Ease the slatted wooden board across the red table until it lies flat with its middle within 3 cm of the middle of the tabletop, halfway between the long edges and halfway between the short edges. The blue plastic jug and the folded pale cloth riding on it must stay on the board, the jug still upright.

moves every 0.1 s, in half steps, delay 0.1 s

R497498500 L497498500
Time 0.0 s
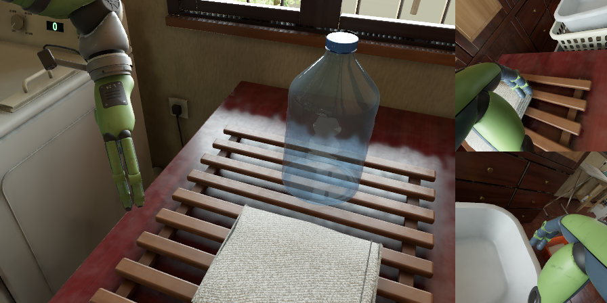C538 R364609186500600500536500407118t515472641i523610644m506610644e273511242 L452603370500600500465500593118t515527641i523390644m506390644e382499348

L507504515500490500500
L521514535498476499500
L538528560498464499500
L552538578498460496500
L563546587500458497500
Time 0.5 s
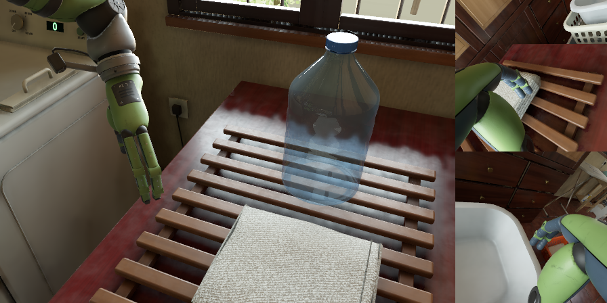C538 R364609186500600500536500407118t515472641i523610644m506610644e273511242 L458607378500600499448501586118t515527641i523390644m506390644e387502351

L569550592500458497500
L571554589500458497500
L575560584498458496500
L578566574498458496500
L582572564500458497500
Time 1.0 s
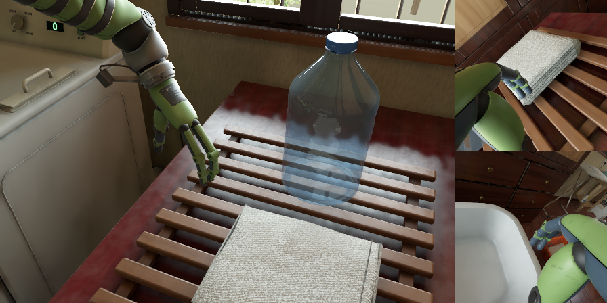C538 R364609186500600500536500407118t515472641i523610644m506610644e273511242 L475620397502600498423503564118t515527641i523390644m506390644e402513362

R499498502 L581574549500458497500
L578576532501458496500
L567568514501466496500
L553558502
L535538496
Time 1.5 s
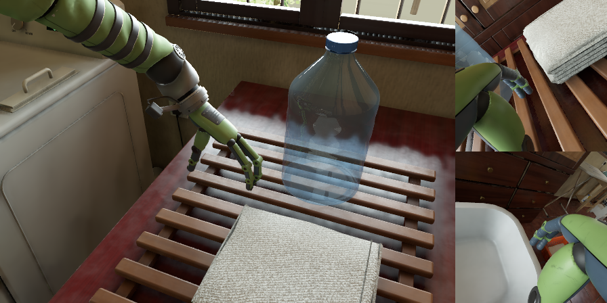C538 R364609186500600500536500407118t515472641i523610644m506610644e273511242 L492637404503600498409504541118t515527641i523390644m506390644e413525367

hold
L505504496
hold
hold
hold
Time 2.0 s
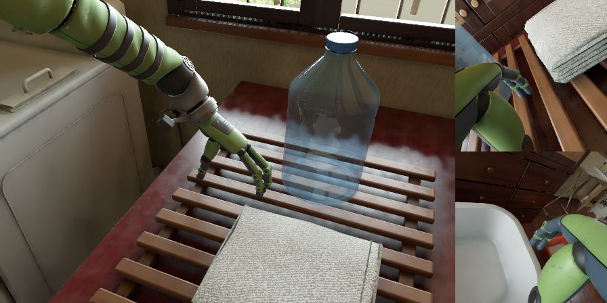C538 R364609186500600500536500407118t515472641i523610644m506610644e273511242 L494639403504600498409504541118t515527641i523390644m506390644e415527367

hold
L496496502
hold
L496494502
L496496502
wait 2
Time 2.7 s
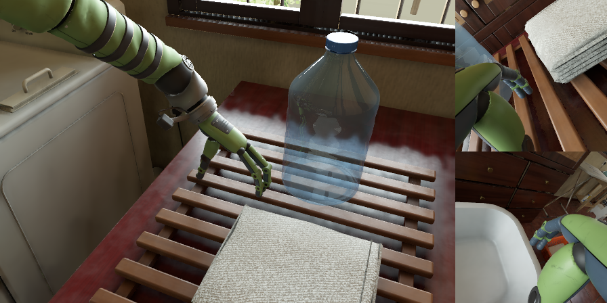C538 R364609186500600500536500407118t515472641i523610644m506610644e273511242 L494639404504600498409504541118t515527641i523390644m506390644e415527367

hold
L507506493
L517514487
L517530487500498500500
L507542493500496500500
L500544497500490500500
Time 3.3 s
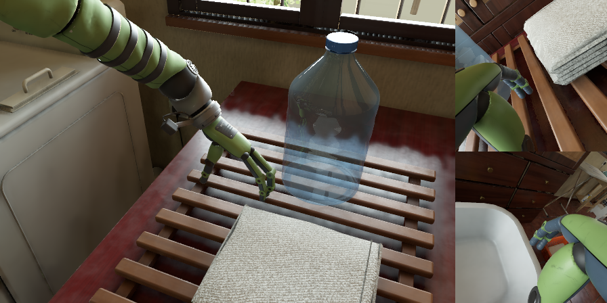C538 R364609186500600500536500407118t515472641i523610644m506610644e273511242 L497643402504600498409504540118t515527641i523390644m506390644e417530368

L497534500500486500500
L500518507500484500500
L504508515500484500500
L513500527500484500500
L521498540500484500500
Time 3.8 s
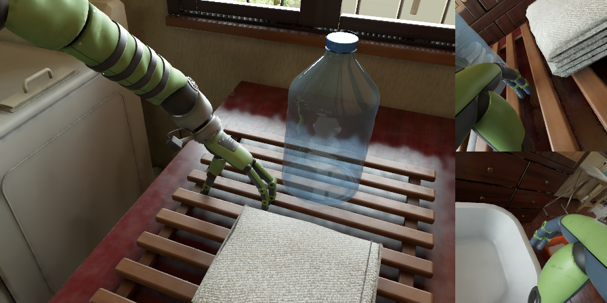C538 R364609186500600500535500407118t515472641i523610644m506610644e273511242 L497649402504600498405504531118t515527641i523390644m508390644e418532368

L529498556
L534498566
R498498503 L531498562501494498500m496497500
R497498500 L528498557m495497500
L519498541t502500500
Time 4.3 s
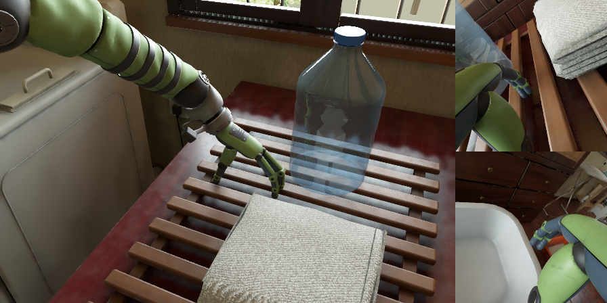C538 R364609186500600500536500407118t515472641i523610644m506610644e273511242 L504649413504600498404504527118t513528641i523390644m511391644e422540372

L514498532t503500500m494497500
L508498520m493497500
Lt504501500m493496500
Lm492496500
hold
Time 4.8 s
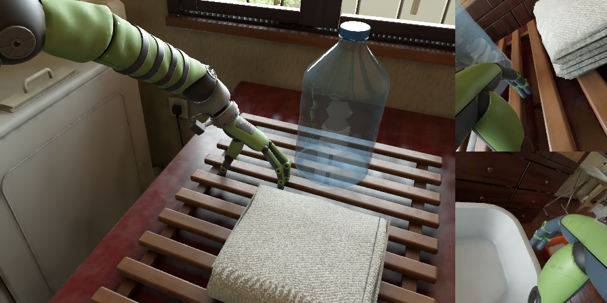C538 R364609186500600500536500407118t515472641i523610644m506610644e273511242 L506649417504600498404505528118t514528641i523390644m510391644e423543374

Lt505500500m491495499
L499496509502494501500m490495499
L500490503502508501500m490495499
L500480497500520500500m489495499
L501456496500520500500t505500500m490495499
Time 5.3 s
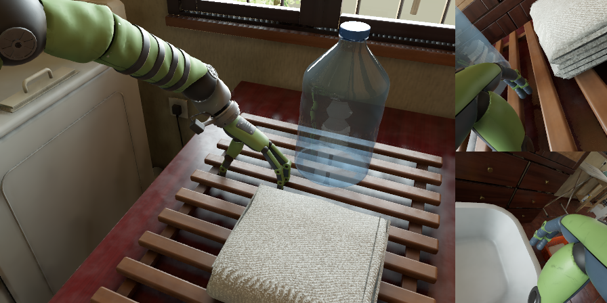C538 R364609186500600500536500407118t515472641i523610644m506610644e273512242 L506648416504600498406504535118t517527641i523390644m504390644e423544374

L498428499500510500500m494495499
L485400504500502500500t499500500m495498500
R497498500 L469384509t497501500m506502501
L448380514t496501500m508504501
L433388518m508503500
